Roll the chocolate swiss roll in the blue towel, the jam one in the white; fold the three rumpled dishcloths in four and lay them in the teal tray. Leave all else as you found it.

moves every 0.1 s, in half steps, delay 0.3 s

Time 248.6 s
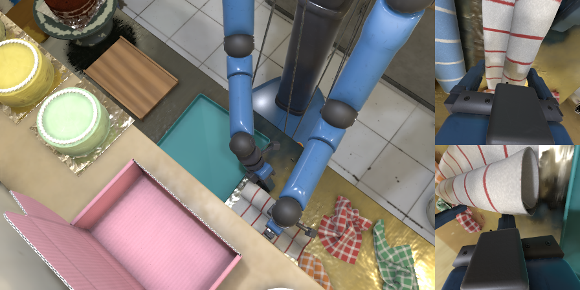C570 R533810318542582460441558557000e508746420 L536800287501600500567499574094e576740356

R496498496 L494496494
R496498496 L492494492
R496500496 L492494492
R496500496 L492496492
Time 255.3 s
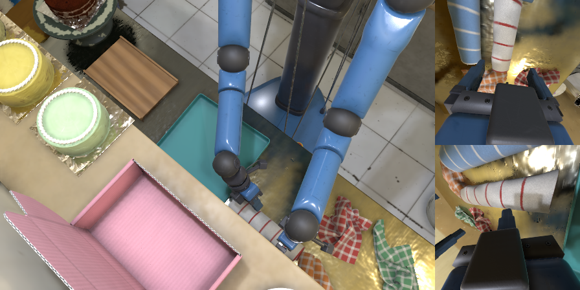C570 R521797299542582460441558557000e503736401 L542781276501600500567499574094e576735347

R504494504
R506494508
R508496510
R508496510
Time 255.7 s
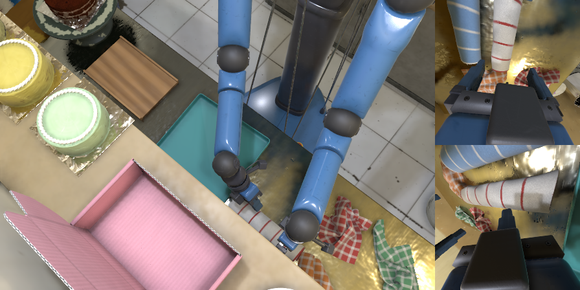C570 R521797299542582460441558557000e503736401 L543781276501600500567499574094e576735347

R508498508
hold
hold
hold
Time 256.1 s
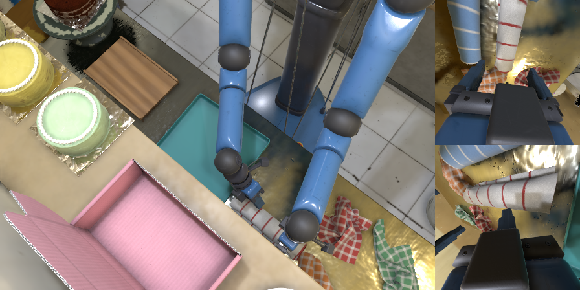C570 R522796301542582460441557557000e504737403 L543781276501600500567499574094e576735347

R504498504
R508496508
R510498512
R510498512
R510498510
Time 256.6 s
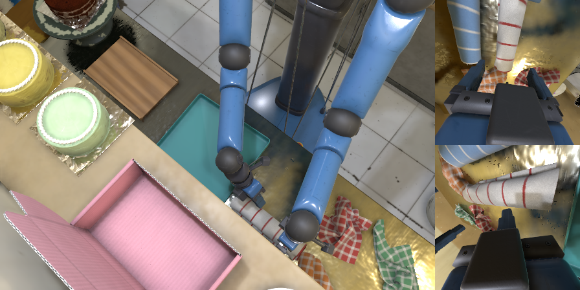C570 R523796302542582460441558557000e504738404 L543781276501600500567499574094e576735347

R510498508
R506500506
hold
hold
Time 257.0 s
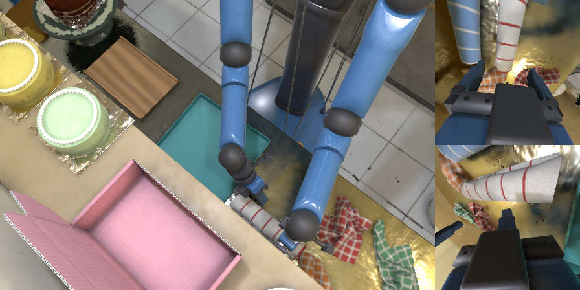C570 R525795304542582460441558557000e505739407 L543781276501600500567499574094e576735347

R498484510500500500540 L500498504498498500460
R498470518 L500496508496498502460
R496458526 L498494512496498504460
R496454530500498502500 L498494514496498504460
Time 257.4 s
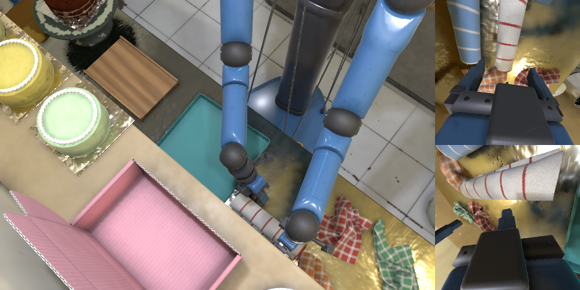C570 R526795305542582461441557557000e505740407 L543781276501600500567499574094e576735347

R490462526500490506500 L500496516494498504470
R486478520498484512500 L498496514494498504500
R482484518498478516500 L498496514496498504500
R482486518498474518500 L498496514496498504500
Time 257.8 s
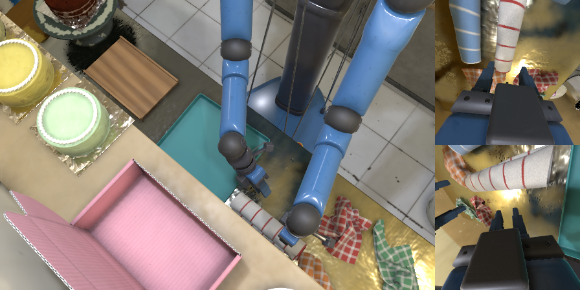C570 R525786311541582461439557556030e505743413 L542780278499600497566503575048e577737350

R482486516498474518500 L498496514496496504500
R482488518498474520500 L498494514494496504500
R480488518498474520500 L500494516494498504500
R482488518498474518500 L500496516496498502500
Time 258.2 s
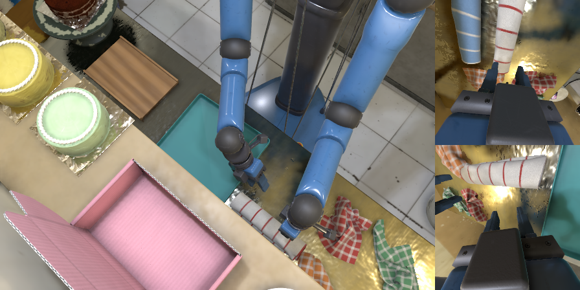C570 R521782315537587466424549543040e505743413 L542779281496600493564508576040e579740355

R482488516498474518500 L500496514496498502500
R480490516498474520500 L500496514494498504500
R480490516498474520500 L498494514494498504500
R482492516498474520500 L498494514496498504500
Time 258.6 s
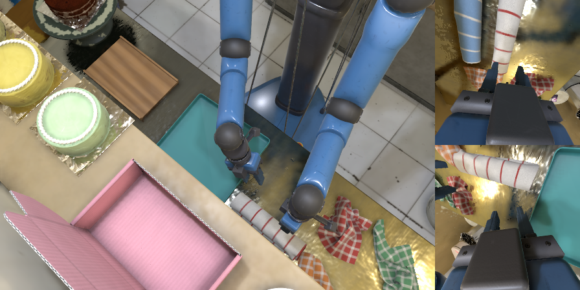C570 R517780319530591471411538526040e505743413 L542778285493599489562513577040e581742359

R482490516498476518500 L498494514496498504500
R482490516498476518500 L498496516494496504500
R480492514498474520500 L498496514494496504500
R482494514498474520500 L500496514496498504500
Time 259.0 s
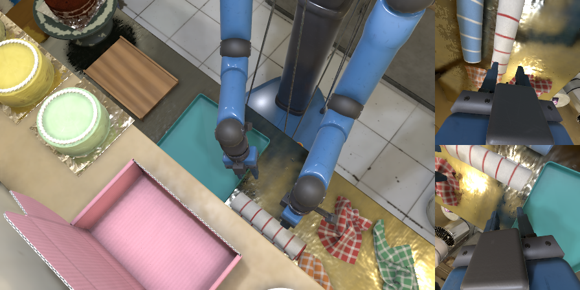C570 R512778322522594475403524506040e505743413 L542777287491598484561518577040e583744363

R482494514498474520500 L500496514496498504500
R482492514496474518500 L500494514494498504500
R480492514496474518500 L500496514494498504500
R480494514498474520500 L498494514496498504500
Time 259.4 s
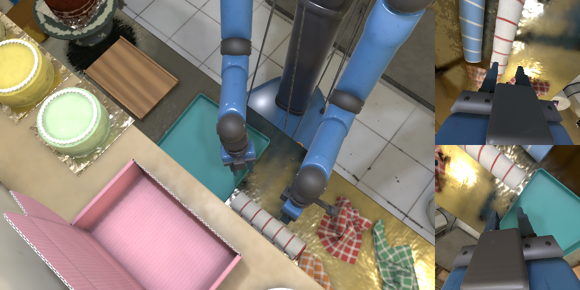C570 R508776325512596477401510487040e505743415 L541776291488597480558523578040e584746368

R482494512498474520500 L498494516496498504500
R482494512498476520500 L498496514494496504500
R482494512498476518500 L500496514494496504500
R482496510498474518500 L500494514496498504500
